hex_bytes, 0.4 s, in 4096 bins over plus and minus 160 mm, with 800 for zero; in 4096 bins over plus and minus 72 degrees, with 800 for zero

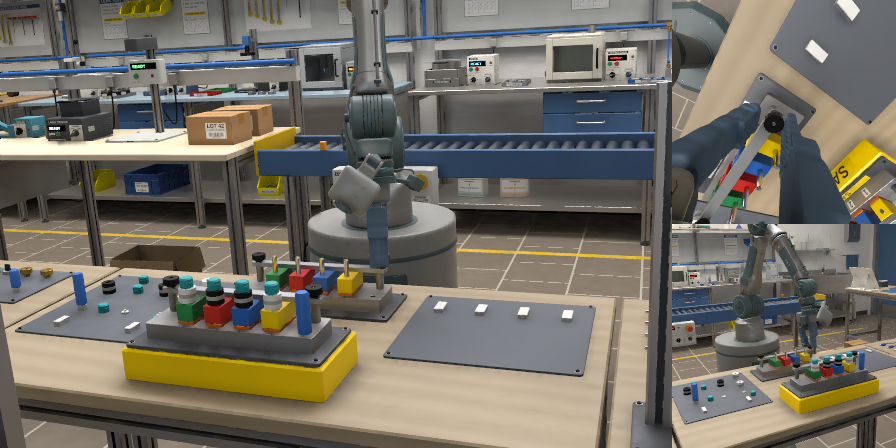R 48 414 1331, -1 99 -15, -6 -15 -99, 30. Base. Camera 496, -2 25 97, 100 6 0

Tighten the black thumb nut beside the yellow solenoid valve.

78282169E8027FE807A94800800800
